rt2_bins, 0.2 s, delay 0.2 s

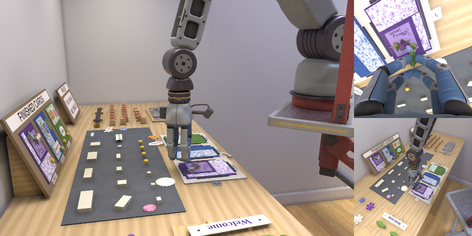R 544 336 46, -1 0 -100, -35 94 0, 7, tips 18 -10 147, 18 12 147, -18 6 146, -18 -6 146. Base. Camera 142 1018 351, 50 -83 -24, -86 -52 0

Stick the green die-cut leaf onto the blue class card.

0 147 96 125 127 127 148 255 128 128 128 128 128 128 128 128 128 128 128 128 128 128 128
